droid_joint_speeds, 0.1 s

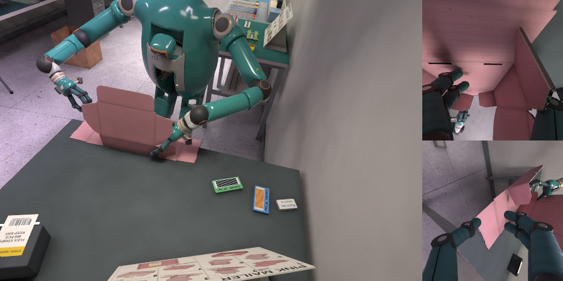R joints 27 52 -18 89 103 -72 -75, 450 -223 853, 10 78 -61, 1 61 79, 40, tips 0 -29 145, 12 28 146, -12 28 146. L joints 40 56 -44 97 88 -47 -135, 491 154 831, 27 -64 -72, 95 29 10, 90, tips 0 52 146, 12 -59 145, -12 -50 147. Torso joints 486. Base. Camera 1112 539 1558, -71 -18 -68, -35 93 12

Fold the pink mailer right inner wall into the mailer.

[-0.21, -0.20, 0.15, -0.70, 0.35, -0.21, -0.70, 0.68, 0.000, 0.000, 0.000, 0.000, 0.000, 0.000, 0.000, 0.000, 0.000, 0.00, 0.00, 0.00, -0.01, 0.00, 0.00, 0.00, 0.32, 0.000, 0.000, 0.000, 0.000, 0.000, 0.000, 0.000, 0.000, 0.000, 0.000, 0.000, 0.000, 0.00]
